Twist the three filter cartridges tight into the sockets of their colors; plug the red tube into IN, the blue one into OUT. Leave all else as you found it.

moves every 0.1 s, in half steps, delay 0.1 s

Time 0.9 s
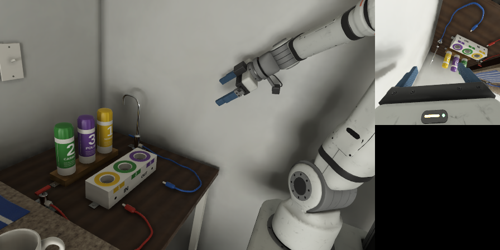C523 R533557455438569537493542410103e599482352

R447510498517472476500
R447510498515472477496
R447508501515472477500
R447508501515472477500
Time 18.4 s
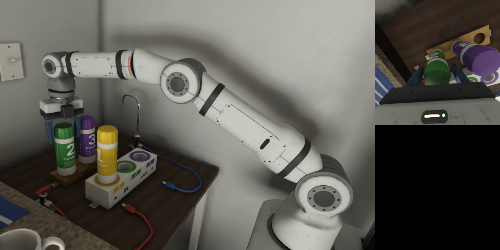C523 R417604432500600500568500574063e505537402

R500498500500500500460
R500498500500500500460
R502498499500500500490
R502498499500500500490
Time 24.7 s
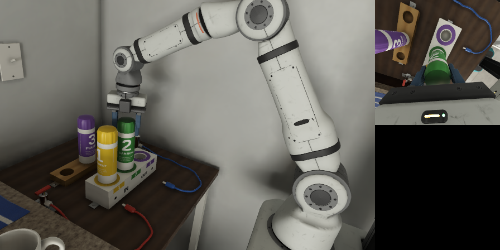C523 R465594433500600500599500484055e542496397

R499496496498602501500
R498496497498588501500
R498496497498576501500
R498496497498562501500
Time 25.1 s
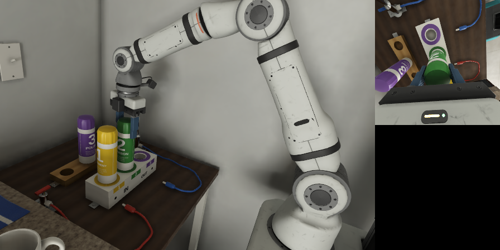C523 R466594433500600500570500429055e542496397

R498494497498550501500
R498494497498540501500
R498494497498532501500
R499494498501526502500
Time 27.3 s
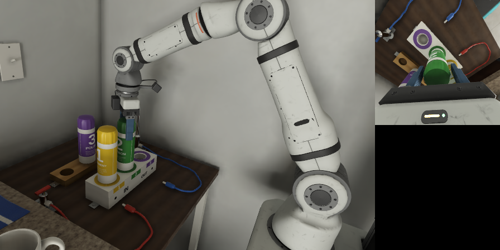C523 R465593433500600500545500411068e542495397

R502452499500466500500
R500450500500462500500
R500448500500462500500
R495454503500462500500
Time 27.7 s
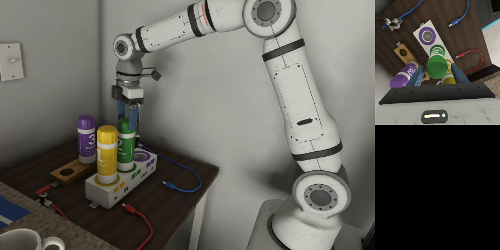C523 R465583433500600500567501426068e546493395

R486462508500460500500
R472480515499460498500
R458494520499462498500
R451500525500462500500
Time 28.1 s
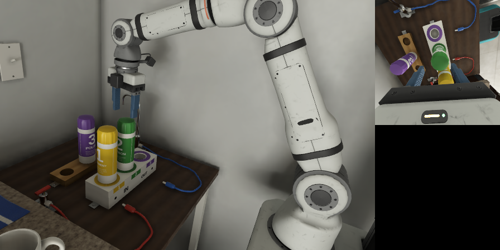C523 R461576435500600500585500447068e542496397

R451500525501460502503
R453498524500460500500
R450500523500462500500
R450502523500462500500
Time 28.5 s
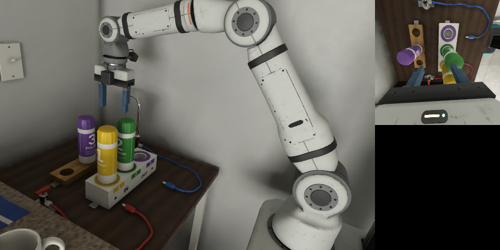C523 R451576440500600499596500473071e533503401

R453504524501460502500
R453510524501460502500
R451516525500462500500
R451524525500462500500
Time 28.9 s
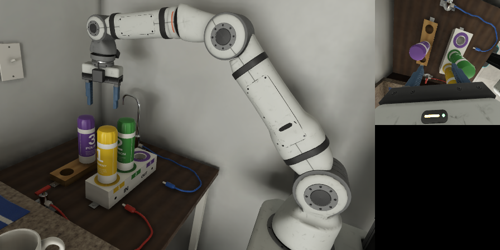C523 R441578445500600500600500501071e524513406

R451526525500462500500
R455526522501462502500
R458524520501466502500
R467518516500472500500
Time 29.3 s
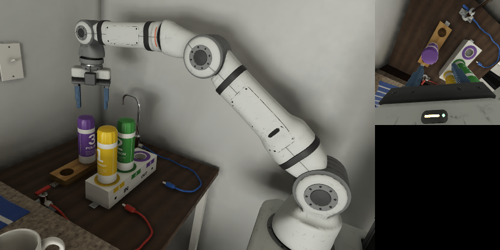C523 R431583450500600500596500528071e515526410

R476512512500482500500
R487506506500490500500
hold
R502500499
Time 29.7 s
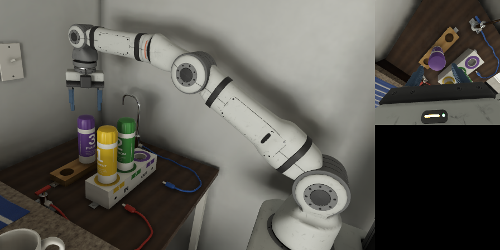C523 R427585452500600499592500539071e511533412

hold
hold
R500514500501494502500
R500530500501488502500
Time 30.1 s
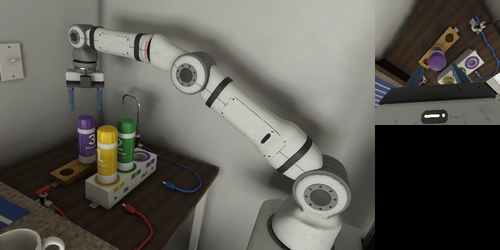C523 R427585452500600500592500539071e511533412

R500546500500480500500
R500554500500476500500
R500560500500474500500
R500556500500476500500
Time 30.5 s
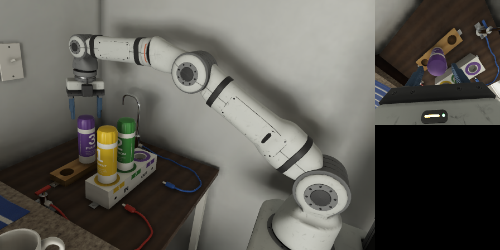C523 R427596452500600500585500552071e511532412

R500544500500480500500
R500532500500486500500
R502514499
hold
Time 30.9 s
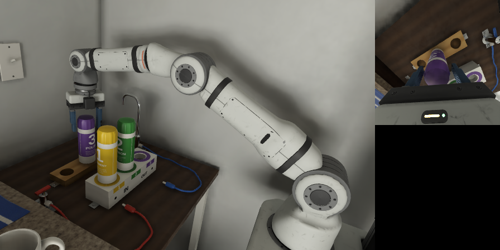C523 R427604452500600500578500563071e511533412

hold
R500500500500500500460
R500500500500500500460
R500500500500500500460
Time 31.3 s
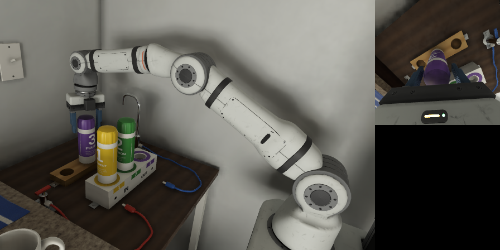C523 R427604452500600500578500563066e511533412

R500498500500500500460
R500498500500500500460
R500498500500500500490
R502498499500500500490
R502498499500500500490
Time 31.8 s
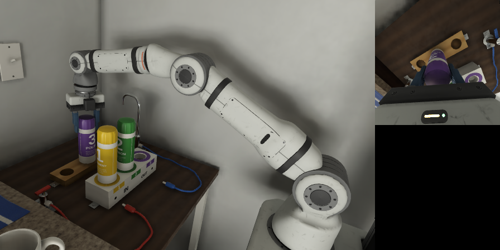C523 R427604452500600500578500563055e511534412

hold
R500498500
hold
hold
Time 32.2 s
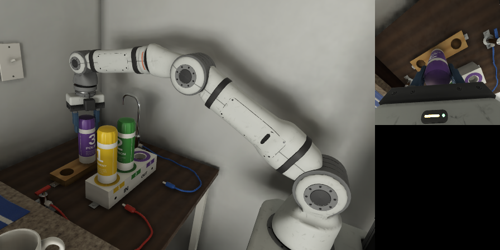C523 R427604452500600500578500563055e510534412

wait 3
R500496500
hold
hold
R500498500
hold
R500494500
R500476500500492500500
R502458499501484502500
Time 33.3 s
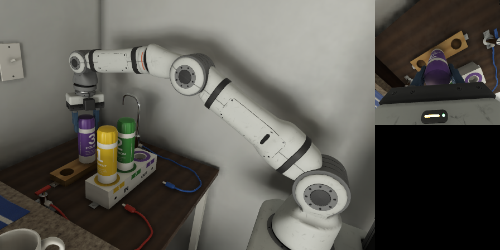C523 R427604452500600500578500563055e510534412

R506444498501474502500
R512440499500468500500
R521442502500464500500
R532450504500462500500
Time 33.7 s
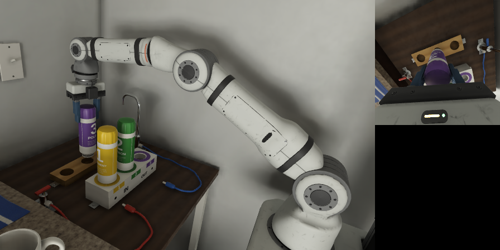C523 R429592452500600500561500579055e513529411

R546460506500462500500
R551470510502462499500
R555478512502462499500
R557484511500460500500
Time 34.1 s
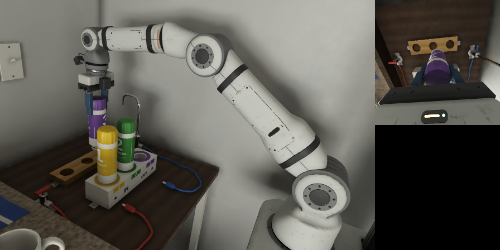C523 R437586454500600500541500591055e519521411

R557490508500460500500
R557494508500462500500
R559496507500462500500
R560498504500462500500
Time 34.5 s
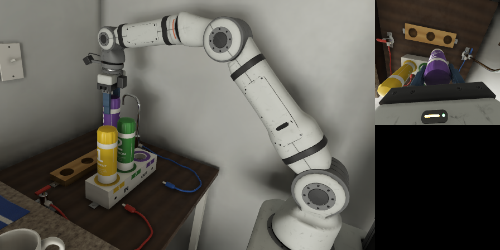C523 R450584456499600500510500599055e530508409

R560498502502462499500
R559500500500462497500
R558500495499462498500
R559500493500462500500
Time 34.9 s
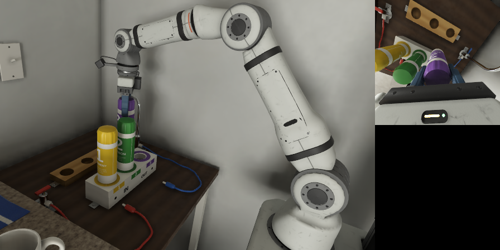C523 R463585456500600500483500598055e539501407

R556500489500462500500
R551500486500466500500
R538500488500474500500
R527498490500482500500
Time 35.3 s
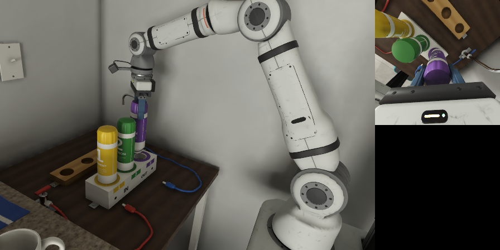C523 R473585453499600500460500592055e546495404

R515498494500490500500
hold
hold
hold
hold
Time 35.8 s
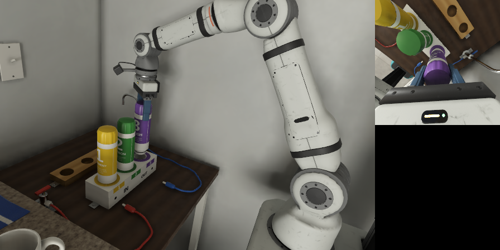C523 R475585452499600500456500590055e548494403

R500510500
R500520500
R500528500
R502526499
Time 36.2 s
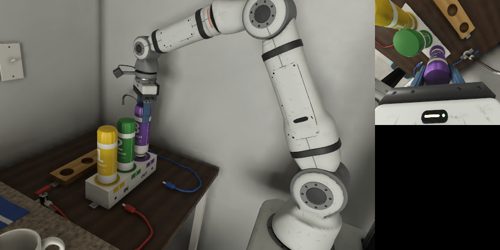C523 R474589452499600500456500590055e547495404

R502524499
R502520499500502500500
R500512500500516500500
R500504500500534500500
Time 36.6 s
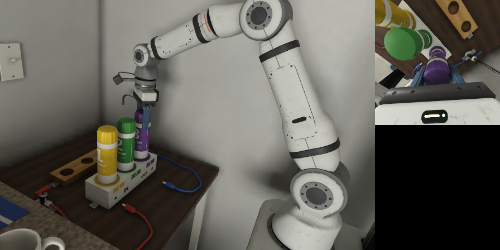C523 R474593452499600500459500591055e546496404

R503502500500558500500
R503502500499576498500
R503502500499594498500
R503502500499606498500
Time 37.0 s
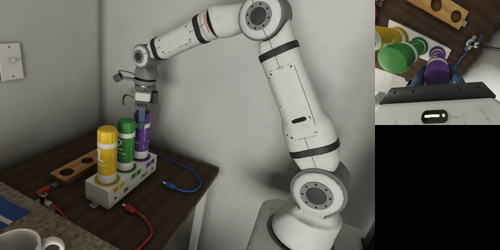C523 R474593452500600500509500600055e545496405

R503502500499614498500
R503500500497614500500
R503500500497614500500
R502500499498614501500
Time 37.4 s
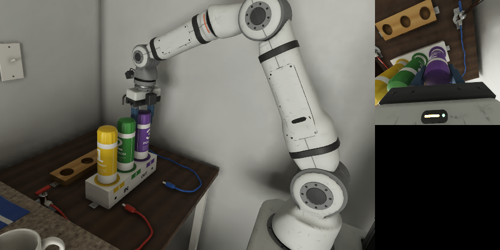C523 R474593452500600501577500563055e545496404

R502500499498614501500
R502498499498612501500
R502498499498612501500
R502498499498612501500
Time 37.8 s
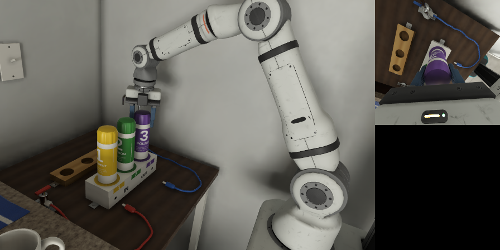C523 R475594452501600501599499489055e545496405

R502496499498608501500
R502496499500600503500
R502496499500588503500
R502496499500576503500
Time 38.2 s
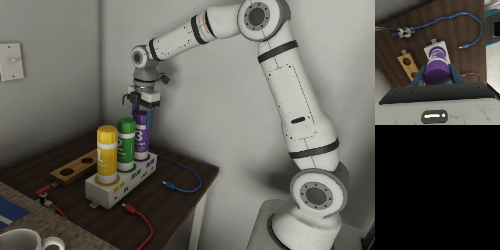C523 R475594452501600500568499427055e545496405

R502496499500562503500
R502494499500550503500
R500494500500540503500
R500494500500532503500
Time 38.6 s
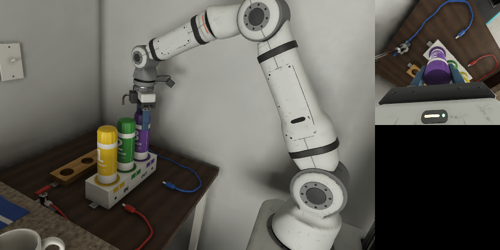C523 R475594452500600500540500409055e545496405

R502494499501526502500
hold
R502494499500516500500
hold
hold
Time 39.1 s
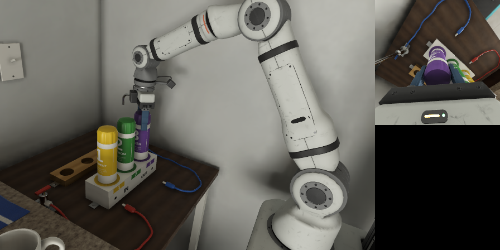C523 R475594452500600500536500407055e545496405

R503496500500516500513
hold
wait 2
R500500500500506500500
R500492500500496500500
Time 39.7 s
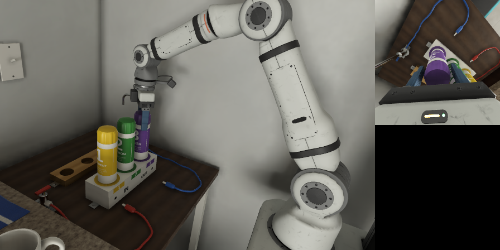C523 R475593452500600500530500405068e545496405

R500482500500488500500
R500470500500480500500
R500462500500474500500
R502456499500468500500
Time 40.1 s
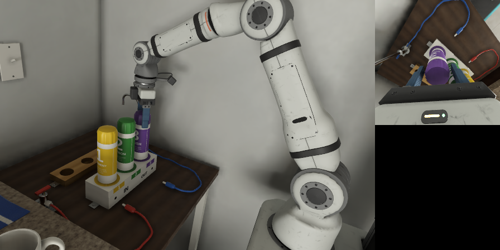C523 R475589452500600500540500408068e547495404

R502454499500468500500
R500458500500470500500
R500462500500474500500
R502472499500478500500
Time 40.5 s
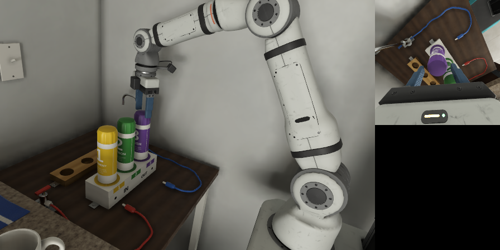C523 R475581452500600500557500418068e548494403

R500480500500478500500
R500490500500454500500
R500496500500422500500
R500500500502404499500
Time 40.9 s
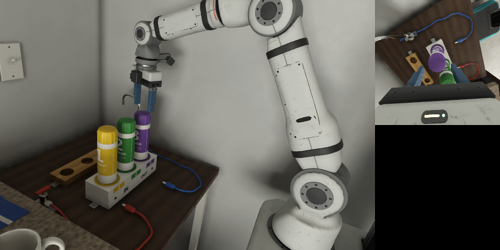C523 R475577452500600500573500432068e549493402

R500500500502398499500
R500500500500398500500
R500500500500406500500
R500500500500440500500
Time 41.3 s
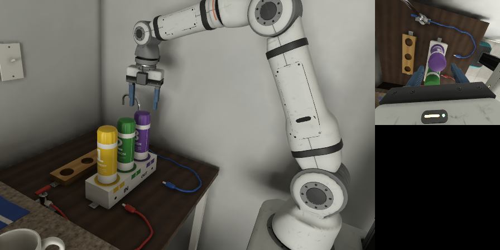C523 R475577452500600500600500504068e549493402

R500500500500476500500
hold
R502498499500500500500
B499500500
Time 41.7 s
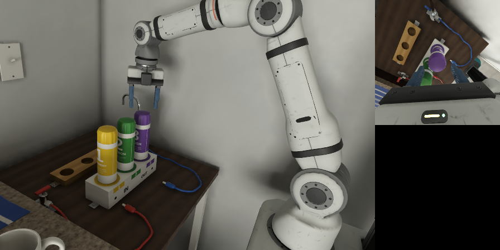C523 R475577452500600500597500522068e549493402

R500500500 B492500500
B479500500
B466500500
B459500500
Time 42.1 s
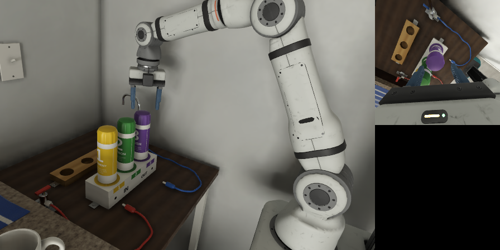C523 R478577451500600500597500523068e553493400

B458500500
B464500501
B476500501
hold
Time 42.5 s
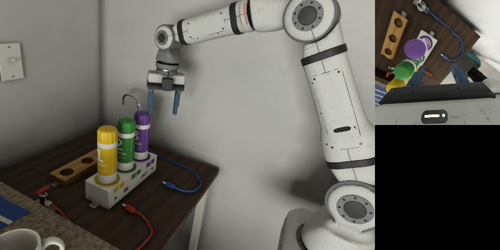C523 R494576443500600500597500522068e569493393

hold
hold
hold
hold
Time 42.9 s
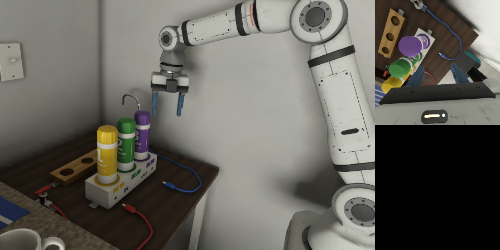C523 R495577443500600500597500522068e570493392

hold
hold
hold
R496510491502496506500 B500500500
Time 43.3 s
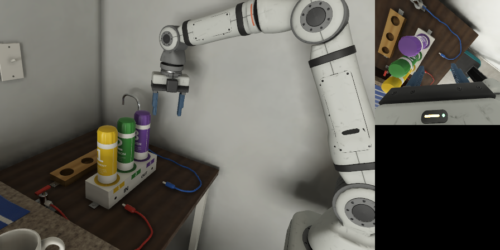C523 R495577443500600500597500522068e570493392

R492524481502490513495
R488538466502484520500
R484546460505480524492
R481552457507478524500
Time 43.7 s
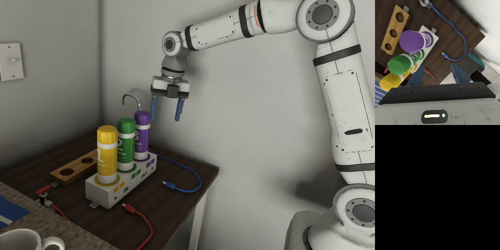C523 R493583438490599501595510530061e573491389

R480554455509478526500
R480554455511480526500
R481554457513482525495
R482552454515482521500
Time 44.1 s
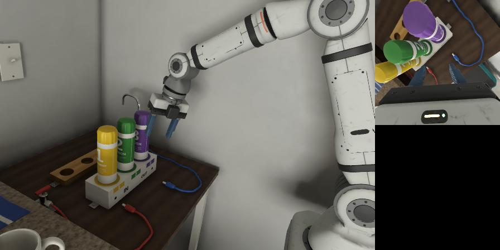C523 R489594429472596505586523545056e575489385

R483552456517482520497
R483552456518482519500
R481554457520482518497
R481554457523482515500
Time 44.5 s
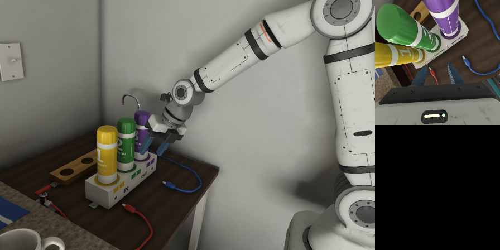C523 R486605420458590512576528559049e572489382

R483554456525482514497
R483552456526482513500
R484552457530482511497
R485552459531484510500
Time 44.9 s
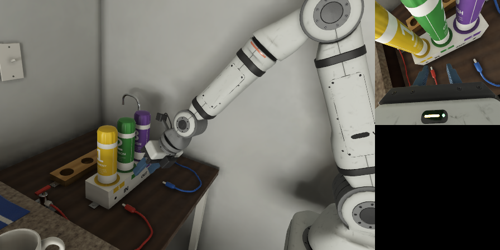C523 R483615412448583520566524571046e566492381

R485550459532484507500
R485544462531484505500
R487540468528486505497
R490530475522488504500
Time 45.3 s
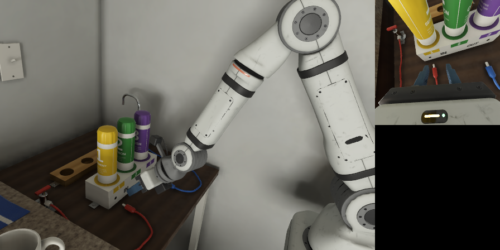C523 R479626403441573533555507583040e553499375

R496520483516492501500
R499508491508496501500
hold
hold
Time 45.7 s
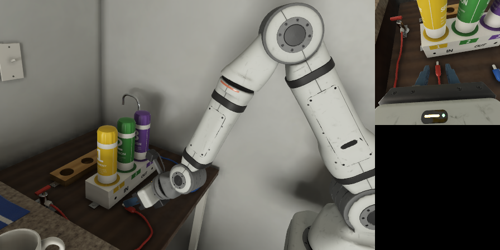C523 R478630400438569537551500586040e549502373

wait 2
R500500500
hold
R498502501
hold
R500500500
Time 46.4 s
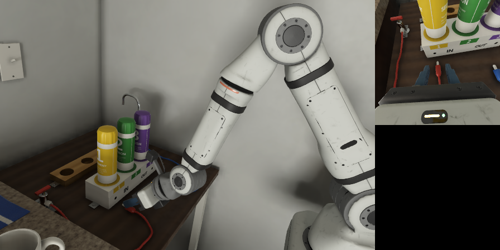C523 R478630400438569537551500586040e548502373

hold
R500500500500500500497
R498512501
R497524502500498500497
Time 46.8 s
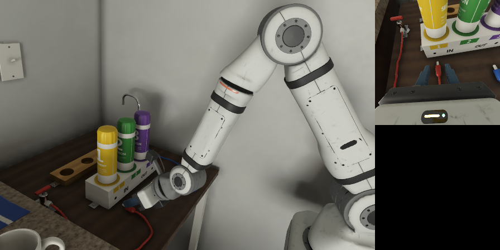C523 R478631400438569537551500586037e548503373

R497530502
R495530503
R495526503
R497524502
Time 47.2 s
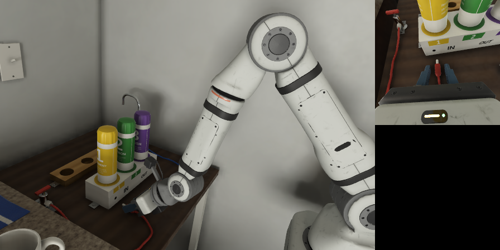C523 R477637401437569536550500587036e543507375

R498514501
R500504500500498500500
R500500500500498500464
hold
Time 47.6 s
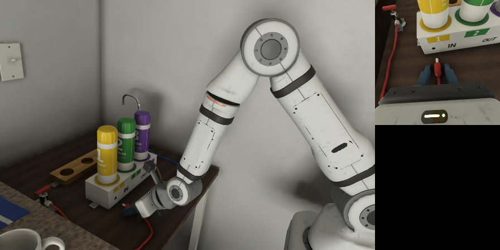C523 R477638401437569536549500587034e542509375

hold
hold
hold
hold
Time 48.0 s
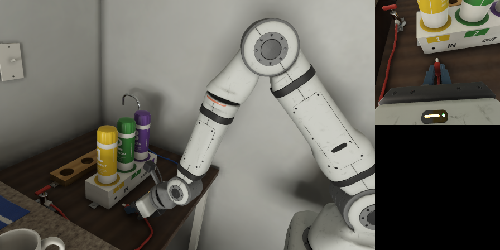C523 R477639401437569536549500587014e542509375

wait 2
R499484498500496500500
R497472500500492500500
R491474501500490500500
R486490505500490500500
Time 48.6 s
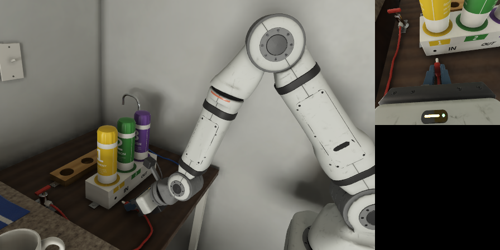C523 R476635401436569533545500589014e545506376

R488498504
hold
hold
R500500500
